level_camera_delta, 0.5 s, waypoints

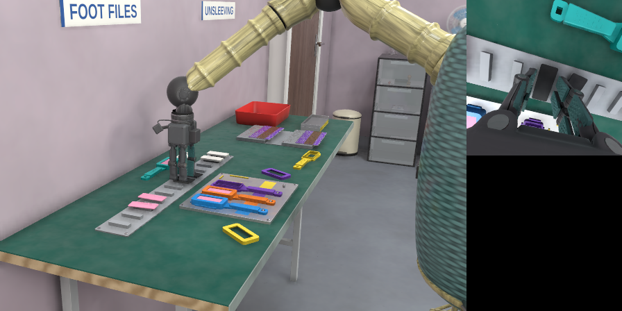R -135 466 1360, -1 100 0, 36 0 93, 38. Camera 503, 1 29 96, 100 -3 0

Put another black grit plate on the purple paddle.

R500510500500500500500
